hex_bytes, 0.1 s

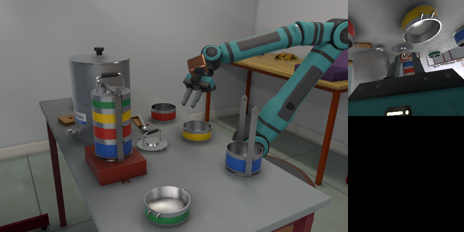R 64 363 1134, -42 69 -59, 82 0 -57, 30. Camera 481, 1 34 94, 100 -2 0

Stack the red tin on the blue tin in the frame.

8597267C8800800800B93
